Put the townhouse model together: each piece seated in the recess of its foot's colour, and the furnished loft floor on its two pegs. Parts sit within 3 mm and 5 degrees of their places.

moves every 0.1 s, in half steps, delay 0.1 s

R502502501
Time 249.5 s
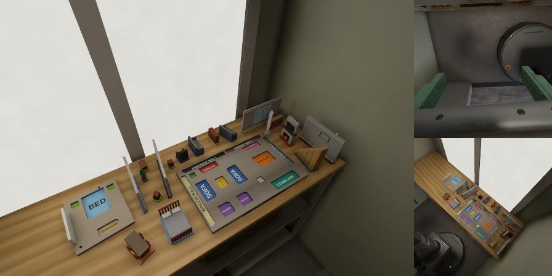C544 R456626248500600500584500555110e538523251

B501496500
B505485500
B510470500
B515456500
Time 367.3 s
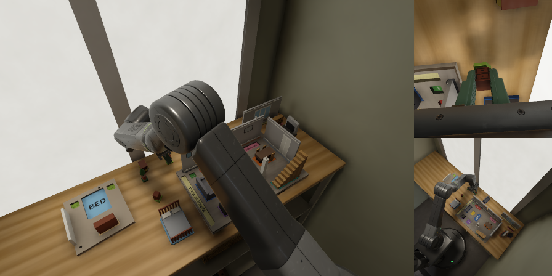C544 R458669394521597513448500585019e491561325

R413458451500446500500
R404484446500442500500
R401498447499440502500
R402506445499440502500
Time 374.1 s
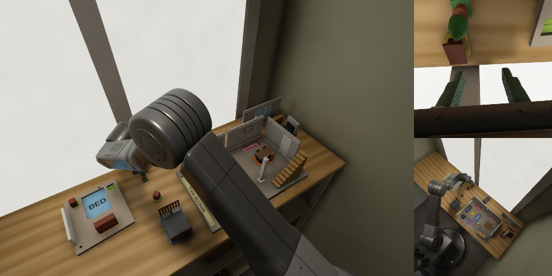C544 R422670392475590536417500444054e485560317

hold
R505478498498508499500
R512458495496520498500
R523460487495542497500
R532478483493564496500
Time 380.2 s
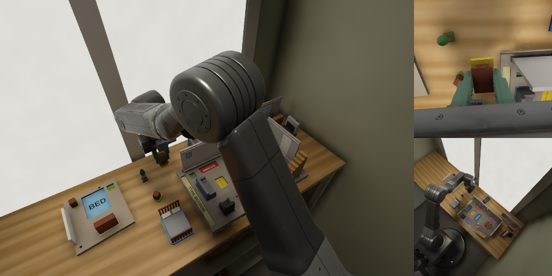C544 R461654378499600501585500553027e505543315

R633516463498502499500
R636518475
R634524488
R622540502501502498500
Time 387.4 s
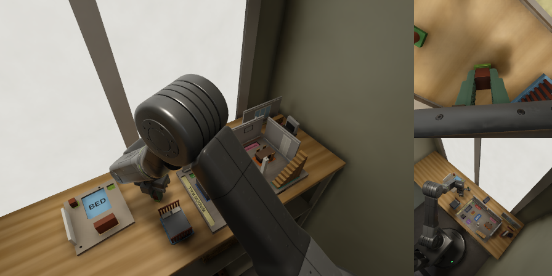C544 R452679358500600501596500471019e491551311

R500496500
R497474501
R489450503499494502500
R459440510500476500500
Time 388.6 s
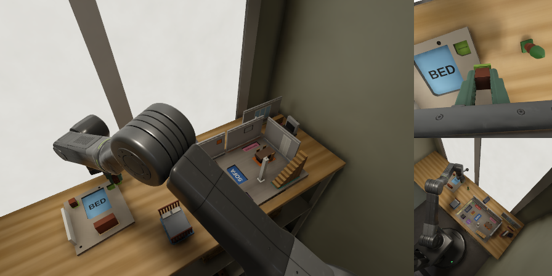C544 R415665367501600501591499542019e477566312

R471548507501482503500
R492532502
hold
hold
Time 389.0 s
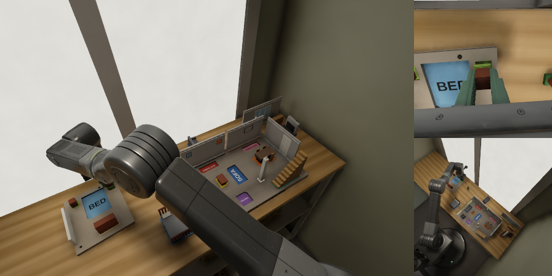C544 R406674369499600501582500558019e471577314

R503500499
R503502499
R503504499
R504506500
R504508500
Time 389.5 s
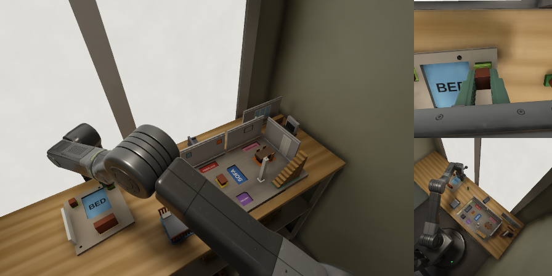C544 R406675369499600501582500558019e471577315

R503508499
R501508498
R501506498
R503508499
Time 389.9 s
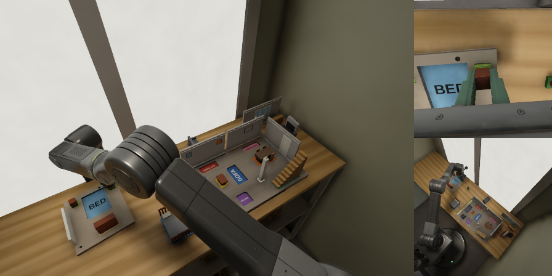C544 R406676369499600501582500558019e471578315

R503508499
R502508501
R500506500
hold
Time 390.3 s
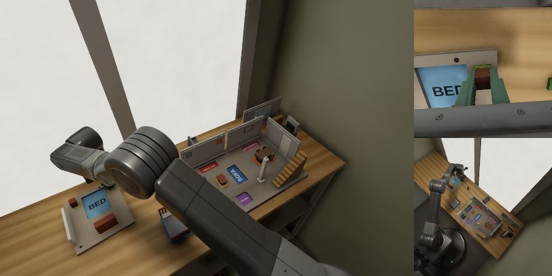C544 R406678369499600501582500558019e470579315

hold
hold
R503500499500500500510
R503500499500500500508
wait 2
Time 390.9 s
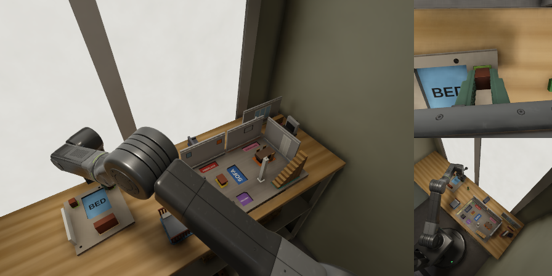C544 R406678369499600501582500558019e470579315

hold
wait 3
R501476498
R503450499
R512428502502500501500
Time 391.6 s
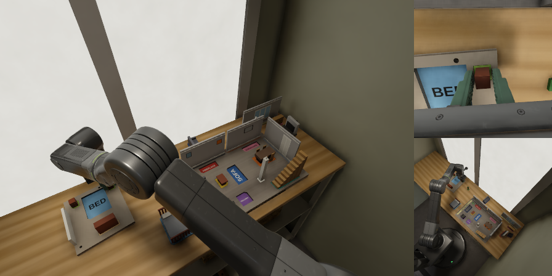C544 R406677369499600501582500558027e470578315

R528426506504500502519
R561438512510500507500
R593460520517502511500
R609480524520502513500
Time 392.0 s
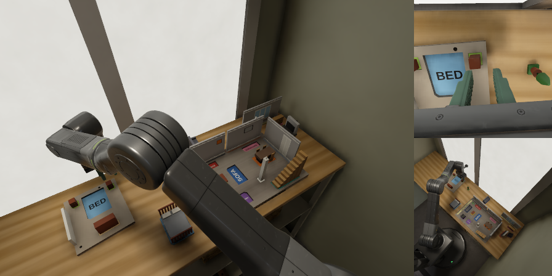C544 R412663371497600504582500558039e478565313

R608492524520500513500
R587500519515500510500
R561500512511500506500
R531502505505500503500
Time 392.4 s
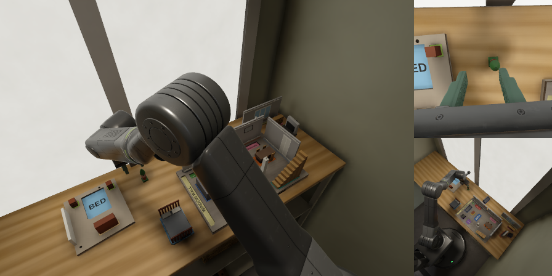C544 R434660376487598518582500557046e493549311

R511500501
hold
hold
R499520502
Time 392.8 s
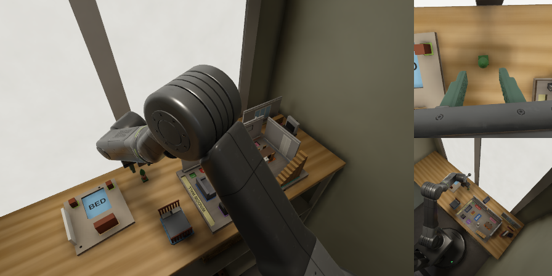C544 R438660377486597520582500557046e495547310

R497540505
R495562509500502500500
R495570509
R496564507
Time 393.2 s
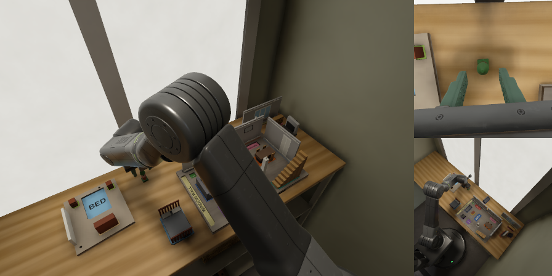C544 R437669378486597520583500556046e492551313

R497546505
R498526504
hold
hold
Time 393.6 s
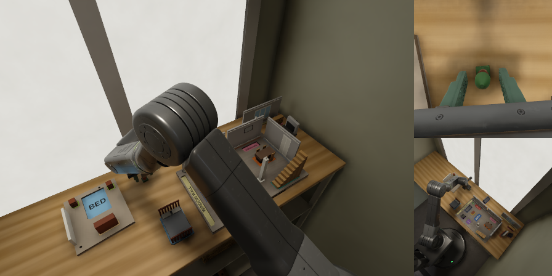C544 R436678379486597520583500556046e488557316

R501500498500500500471
R501500498
hold
hold
hold
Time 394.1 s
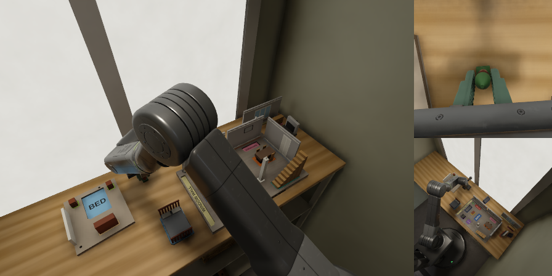C544 R436678379486597520583500556019e487557316

hold
R505478498500500500497
R514454494
R548440483500502500500
R585442473500504500500
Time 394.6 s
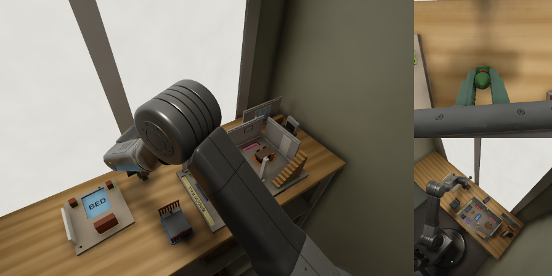C544 R437673379486597520583500556019e490554315

R614452470500506500500
R625464474500506500500
R633476489500506500500
R631488509499506502500
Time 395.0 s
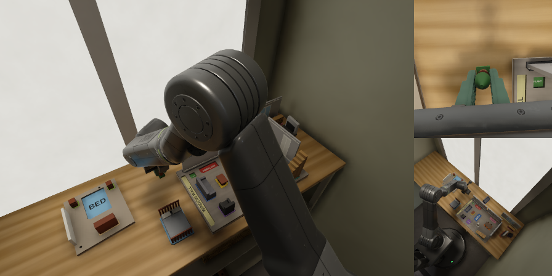C544 R459663373487597521585500553019e505540309

R608510531500506500500
R577530543500506500500
R541546533
R517550516
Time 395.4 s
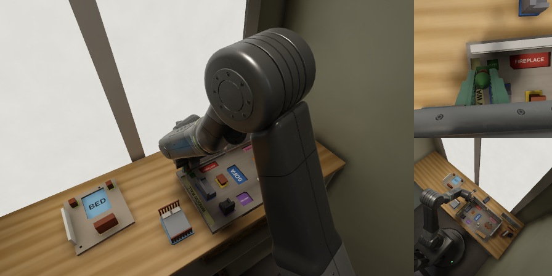C544 R481664378486597521587501550019e515537313

R503534504
hold
hold
hold
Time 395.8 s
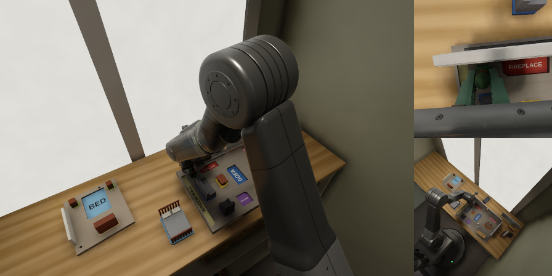C544 R483671381487597521587501549019e513540317

R499506497500502500500
R499508497500504500500
R501508498
R501508498
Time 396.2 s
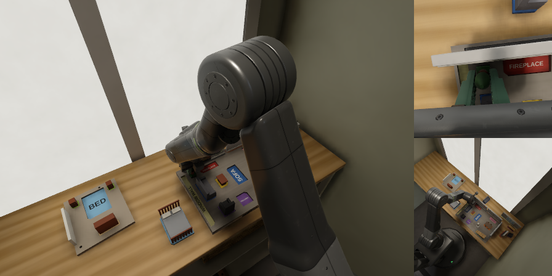C544 R483671380487597521588501548019e513540318

R501508498
R500510500
R500510500
R500510500
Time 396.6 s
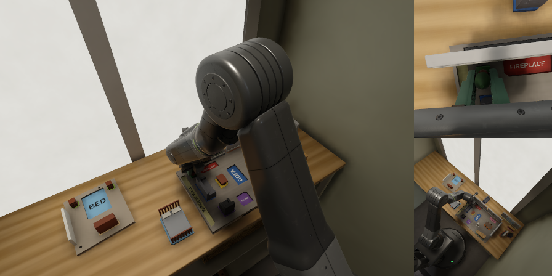C544 R483673380487597521588501548019e512541318

R501508498
R501508498
hold
hold
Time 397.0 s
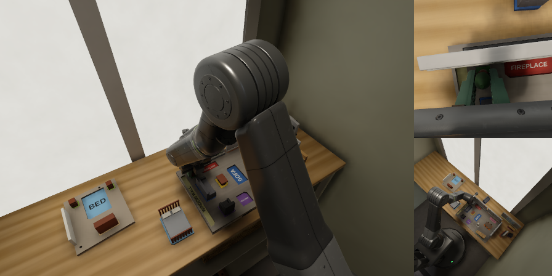C544 R483675380487597521588501548019e511542319

hold
R501502498500500500508
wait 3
R500500500
hold
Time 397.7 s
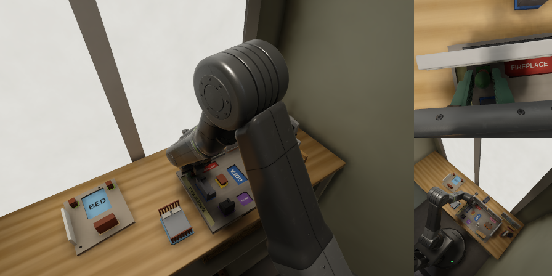C544 R483675380487597521588501548027e511542319

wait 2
R501472498
R500436500
R501396503500498500500
R501376507498492499540
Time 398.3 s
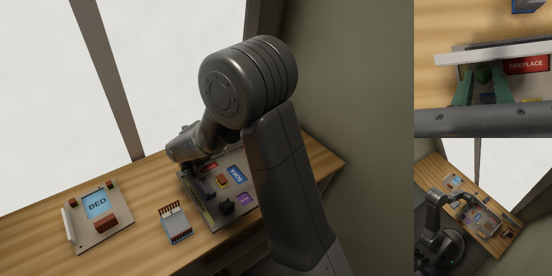C544 R483668380487597521588501548027e514539316

R502376522496474498540
R503396540494454494540
R506430557493438492540
R505464564493428492540
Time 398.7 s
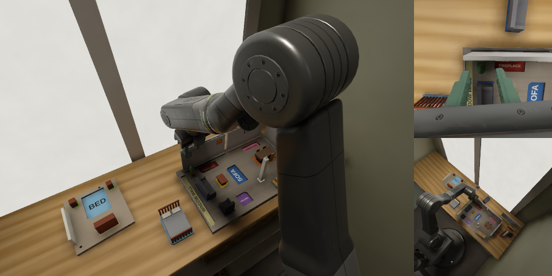C544 R484643385486598516578501563048e524531308

R507492567494422490539
R508506570495422488500
R508514570498422487500
R509518568499424488500
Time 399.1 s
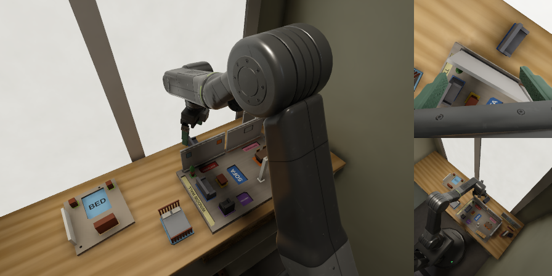C544 R485639399487599504533500594106e522538320

R509524568502424488500
R509538568502426488500
R507570558503436490500
R508596545504450493500
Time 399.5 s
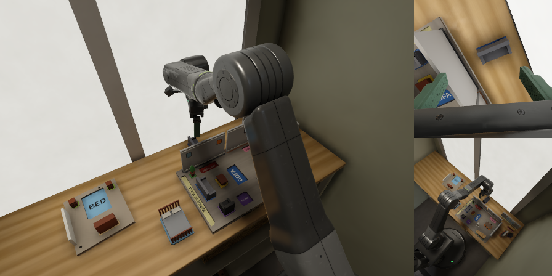C544 R487644414496600499478500598106e517550334

R503594524505472496500
R502572510504488497500
R500538500
R501514498
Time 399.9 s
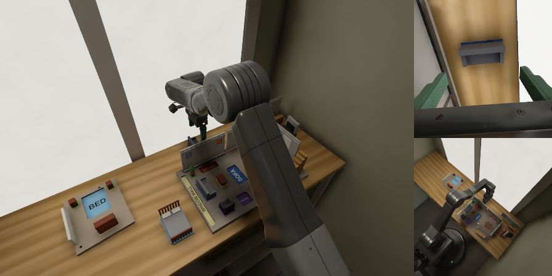C544 R487662421500600500455500589106e513561343

hold
hold
R494530494
R487560491
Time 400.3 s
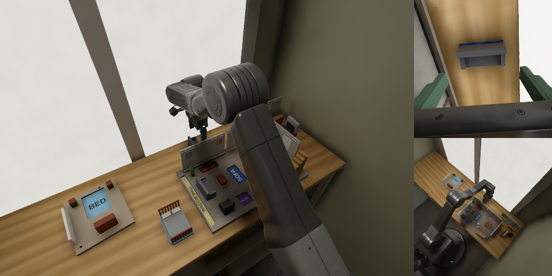C544 R487664421500600501455499589106e512562343

R485576490
R490566493
R497542496
hold
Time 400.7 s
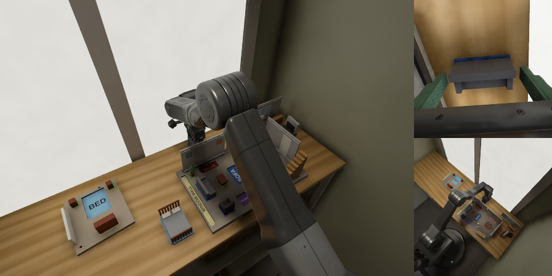C544 R485679419500600500455500589106e509568346

hold
R501500498499500502467
hold
hold
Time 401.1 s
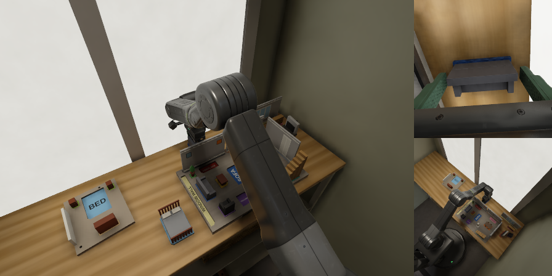C544 R485679420500600500455500589106e509569347

hold
hold
hold
hold
